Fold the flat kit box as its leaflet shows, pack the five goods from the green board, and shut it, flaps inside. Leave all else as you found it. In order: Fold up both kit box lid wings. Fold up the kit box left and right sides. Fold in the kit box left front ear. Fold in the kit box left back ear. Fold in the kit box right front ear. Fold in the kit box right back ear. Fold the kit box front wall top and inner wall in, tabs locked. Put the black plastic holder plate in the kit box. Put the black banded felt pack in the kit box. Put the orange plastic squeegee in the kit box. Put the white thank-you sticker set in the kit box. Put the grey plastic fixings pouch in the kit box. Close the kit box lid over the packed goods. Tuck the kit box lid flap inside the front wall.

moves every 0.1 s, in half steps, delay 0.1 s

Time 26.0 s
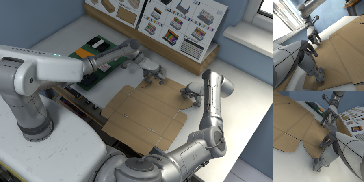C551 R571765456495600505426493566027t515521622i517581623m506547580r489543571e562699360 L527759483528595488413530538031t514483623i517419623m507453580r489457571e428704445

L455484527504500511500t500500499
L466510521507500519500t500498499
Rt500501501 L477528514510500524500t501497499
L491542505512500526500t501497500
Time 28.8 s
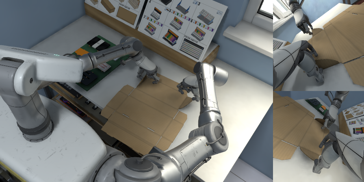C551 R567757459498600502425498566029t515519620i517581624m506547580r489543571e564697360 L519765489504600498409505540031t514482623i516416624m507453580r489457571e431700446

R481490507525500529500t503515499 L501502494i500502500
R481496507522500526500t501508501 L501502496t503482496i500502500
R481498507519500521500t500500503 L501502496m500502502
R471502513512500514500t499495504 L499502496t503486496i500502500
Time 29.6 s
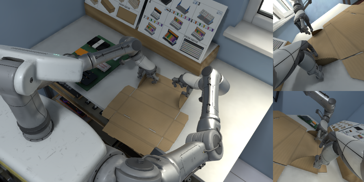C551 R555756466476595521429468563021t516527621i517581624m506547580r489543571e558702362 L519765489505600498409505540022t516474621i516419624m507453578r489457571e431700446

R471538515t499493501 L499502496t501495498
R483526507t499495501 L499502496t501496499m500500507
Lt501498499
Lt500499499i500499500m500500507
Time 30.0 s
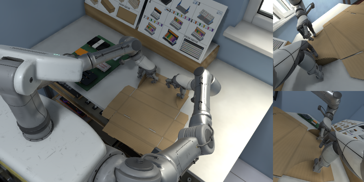C551 R550761469476595521429469563029t515519622i517581624m506547580r489543571e555702365 L518765489505600498409505540021t516474621i517420624m507453578r489457571e431700446

R498504498500500500500 Lt500500499m499500507
Lt500501500
Lt500501501
Lt500502501m500499507
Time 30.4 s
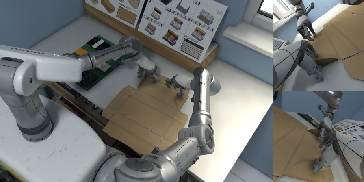C551 R550761469477595520429469563029t515519622i517581624m506547580r489543571e554702365 L519764489505600498409505540023t516476621i517419624m506454579r489457571e431700446

Rt500499502
Lt500503500m500499507
Rt500500502
Rt500500501 Lt500503501
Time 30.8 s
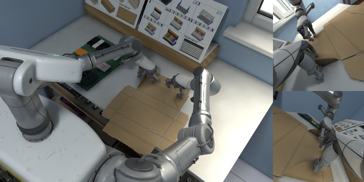C551 R550761469477595520429469563029t515519622i517581624m506547580r489543571e554702365 L519764489505600499409505540026t515479622i517419624m507453580r489457571e431700446

hold
hold
R519482483t500500501
R540462470 L496506497498500498500
R549458466502502500500 L494496497494500489500
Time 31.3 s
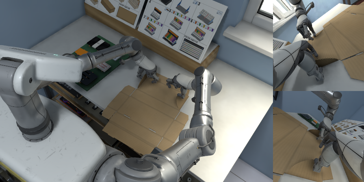C551 R554758466477595520429469563028t515520623i517581624m506547580r489543571e558703362 L519764489505600499409505540028t515480623i517419624m507453580r489457571e430700446

R542468471 L490482496489500480500
R531476475 L489464496486500473500
R521474475498500500500t500500499 L487446492486500473500m500500503e462504508
R510466465495498495500 L480426486491502482500m500500496
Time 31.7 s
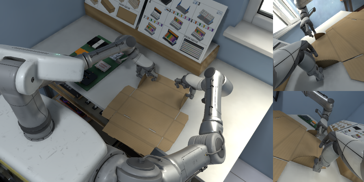C551 R561753461477595521429469564028t515520623i517581624m506547580r489543571e563703356 L518758488520597491411522539028t515480623i517419624m506453587r489457571e423703447

R500460453493496493500 L472418477497506493500m500500495
R491474425495490495500e533510441 L446444458500510498500m500500495
R485492400496484497500 L420480444500514500500
R483504385498482500500 L404504435498518502500
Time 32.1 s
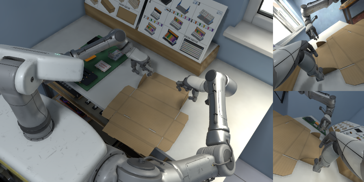C551 R560748447480597516424475560028t515520622i517581624m506547580r489543571e570706342 L508747481523597490414525544028t515480623i517419624m506453581r489457571e407705447

R481506385498482500500 L402506434498518502500
R475514388498486500500 L406514431500514502500
R468524391 L411522426
R463530394500496502500 L416530423498504502500
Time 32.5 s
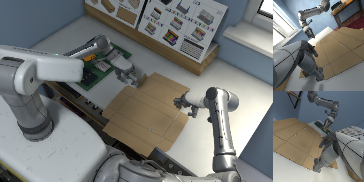C551 R555750424481597514419476553028t515520622i517581624m506547580r489543571e573712321 L489750467521597488418524552028t515480623i517419624m506453581r489457571e387711442

R466530401 L423532426
R477520435 L452522451
L481508480
hold
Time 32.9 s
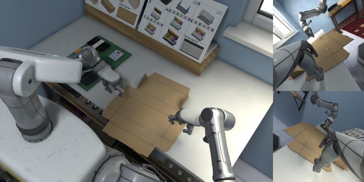C551 R550754411480597514418476552028t515520622i517581624m506547580r489543571e572715307 L478754457520597488418524553028t515480623i517419624m506453581r489457571e375714435

R502502502
hold
hold
hold
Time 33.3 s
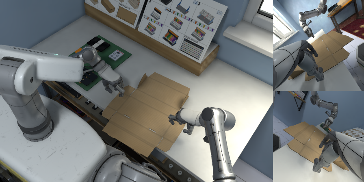C551 R551755411479597513418475552028t515520622i517581624m506547580r489543571e572715308 L479754457520597487418524553028t515480623i517419624m506453581r489457571e375714435

hold
R500500500 L500500500
R500500500 L500502500
hold
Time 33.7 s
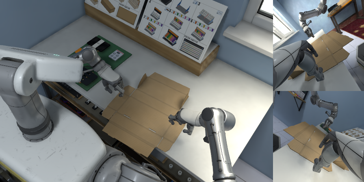C551 R551755411479597513418475552028t515520622i517581624m506547580r489543571e572715308 L479754457520597487418524553028t515480623i517419624m506453581r489457571e375714435

hold
hold
R498522500 L496520497
R498544500 L496542497
R496552501495500493500 L499552496505498505500
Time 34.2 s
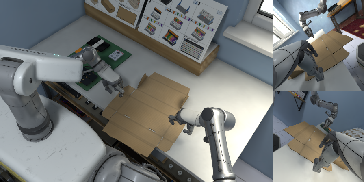C551 R551758411479597513418475552028t515520622i517581624m506547580r489543571e570716308 L478757457520597487418524553028t515480623i517419624m506453581r489457571e376715434

R493544503492500486500 L503542494510498512500
R483526507489500482500 L512526490511500518500
R478512510487500480500 L521512485513500518500
R478508512491500484500t500500501 L523508484510500514500
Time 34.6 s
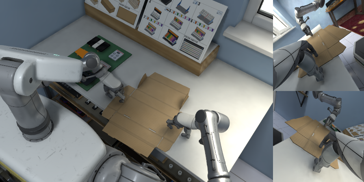C551 R549765412489599507417487554028t515519621i517581624m506547580r489543571e569717312 L480765456511599493417513553028t515480622i517419624m506453581r489457571e379716435

R480506511t500501501 L518506487505500507500t500499500
R485504507i500501500 L512504492501500504500
R489504506t501505501 L509502493502500502500
R491506505t501508501 L509500493502502502500t501493500i500499500
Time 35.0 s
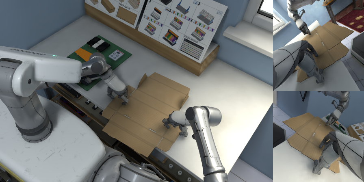C551 R547765414494600504416493554034t514514622i517581623m506547580r489543571e569717314 L482765455505600497416505553033t514485622i517420623m506453581r489457571e382716436

R491506505t502510501 L507498493502502502500t502491500
Rt502512501 L507494495502500502500t502489500
Rt502513501 L507492495503500505500t502487500
Rt502515501 L509492493506500511500t503486499
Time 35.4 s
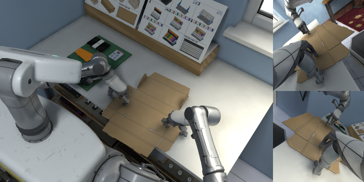C551 R546765414495600503416494555035t514513622i517581623m506547580r489543571e569717315 L483765454502600499415502553035t513487623i517419623m506453581r489457571e383716436

Rt503516501 L512492492511502516500t503484498
Rt503517500 L512492492513502518500t503483497
Rt503518500 L512492492511502518500t503482496
Rt503519499 L512492490509500516500t504481495
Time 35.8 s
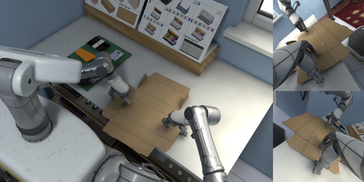C551 R547765414495600503416494555034t514514623i517581623m506547580r489543571e569717315 L483764454490599507416488553035t513487624i517419623m506453581r489457571e387714439

Rt503520499 L512492490509500516500t504480495
Rt504521498 L512492490511502516500t504479495
Rt504522498 L512490490510502514500t504477494
L510484492500502500500
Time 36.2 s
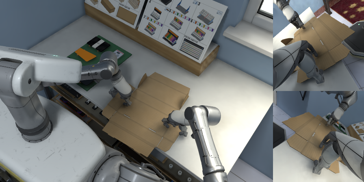C551 R547765414496600503416495555033t514515623i517581623m506547580r489543571e569717314 L483763454478597514418474552034t514486623i517419623m506453581r489457571e392712441

R489508504 L510478492487502482500t505477494
R489508504t504521497 L508474491479502470500
R489508504 L510474492478502466500
R491506505 L512474488478502466500
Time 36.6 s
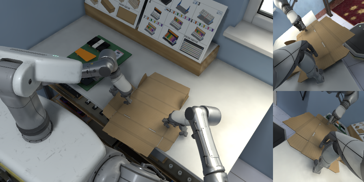C551 R547765414496600503416495555032t514516623i517581623m506547580r489543571e569717314 L484758454490599506416488553032t514484622i517419623m506453581r489457571e387713440

R491506503 L514476488478500466500t504480496
L515480486478500466500t503482497
R491506503 L515488486477500468500t503486499
L515494484480500472500t501492500
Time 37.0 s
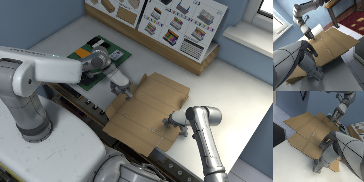C551 R548765413495600504416494554029t515519622i517582623m506547580r489543571e569717314 L488752452513599493417515553019t517471618i517419623m506453581r489457571e382715437

R492506501 L519498485484500477500t500499501
R494504499 L530504479491500484500t499504502
R496504497t502510498i500498501 L542514471t499507503
R498504498t502508498 L546522467t498509503
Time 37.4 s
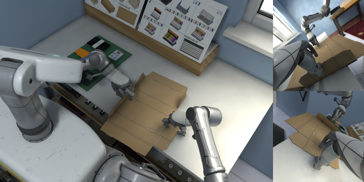C551 R547765414494600504416493554022t516527622i516583623m506547580r489543571e569717314 L493752448526595484420530551016t517468618i517419623m506453581r489457571e385719434

Rt501506498i500497500 L542526471t498509503
R498504498t501504498i500496500 L525518482t498509503
Rt500502499 L510512490t499506503
Rt500501499i500496501 Lt499504504
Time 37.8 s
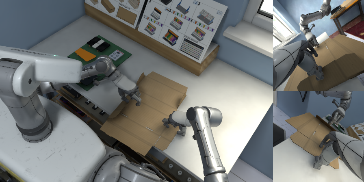C551 R547765414493600505416492554022t516527622i516583623m506547580r489543571e569717314 L499754444525595484419530551026t515477620i517419623m506453581r489457571e389721433

Rt500501500 Lt499504504
Rt500500499i500496501 L503512496
Rt500499500 Lt499505505
Rt499498500
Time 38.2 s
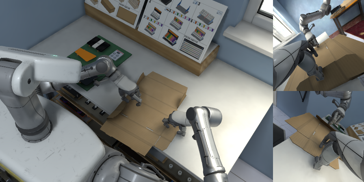C551 R547765414493600505416492554022t516526621i516581624m506547580r489543571e569717314 L500755443525596484419530551026t515478620i517419623m506453581r489457571e389721433

Rt499497500i500497500 Lt499506505
Rt499496501
Rt499496501
Lt499507504
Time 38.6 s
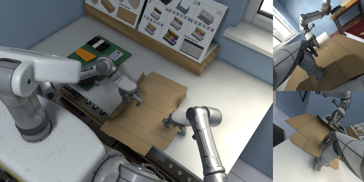C551 R547765414493600505416492554025t515523622i516581624m506547580r489543571e569717314 L500754443525596485419530551026t515477622i517419623m506453581r489457571e389721433

Lt499508503
Rt499497501 Lt498508503
Rt499496501 Lt498509503
Ri500498500
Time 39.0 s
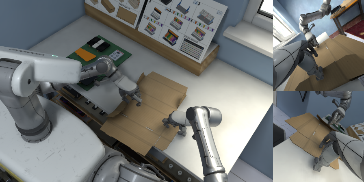C551 R547765414493600505416492554025t515522622i516581624m506547580r489543571e569717314 L500755443525596484419530551026t515478622i517419623m506453581r489457571e389721433

Lt498510503
Rt499496501 L485508507
Rt499495501 L457500523500502500500t498511503
Ri500499500 L442508533505502509500
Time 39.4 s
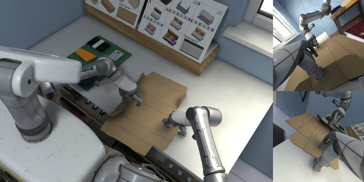C551 R547765414493600505416492554026t515522622i517581624m506547580r489543571e569717314 L498755444525596484419530551028t514480624i517419623m506453581r489457571e387720433

L448522530511500518500t499504500
Rt499495501 L469542517518500527500t500500499
L489554506519500530500t501494497
R496506499t499495501i500501500 L500544498515500521500t502493497
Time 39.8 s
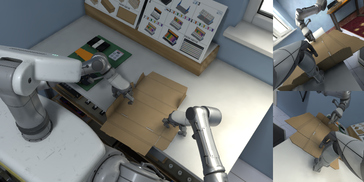C551 R547765414494600504416492554027t515521622i517580623m506547580r489543571e569717314 L489761450511599493417513554036t513487625i517419623m506453581r489457571e385717435

R486506502502500502500 L502520498507500509500t501494498
R481504505 L505504495
R479506506500500500500 L510502492t501498500
R483506507498500498500t500502502 L512502490t500498500
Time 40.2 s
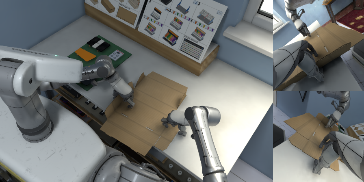C551 R545765415494600505416492554034t514514622i517581623m506547580r489543571e568718315 L489765450504600497416505554029t515481622i517419623m506453581r489457571e387717436

R487506506498500498500t501505502 L510502492
R489504504498500500500t501508502 L507502493i499498501
R491502505498500500500t502511501 Lt501495500
R491500503498498498500t502513500 L505502495
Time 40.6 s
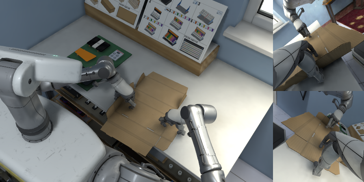C551 R543765415497600502416496554038t513510623i517581623m506547580r489543571e568717317 L491765449504600497416505554031t514483622i517420623m506453581r489457571e388718436

R491496503t503515500 L505502495t501493500
R489494504497500495500t503517499 Li499497502
R487494506492500486500t503518498 Lt501492501
R485494507489498482500t504520497 Lt501491500
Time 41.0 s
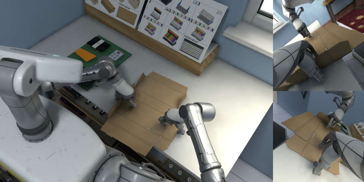C551 R543765416501600499416501555037t513511625i517581623m506547580r489543571e569717319 L491765449504600497416505554031t514483622i517420623m506453581r489457571e388718436

R485492507489498482500t504521496 Li499496501
R485492506489498484500t504523495 Lt502490499i499496501
R485494506489498484500t505524495i500501501 Lt502489499
R485494506489500484500t505525494 Lt502488499i499496501
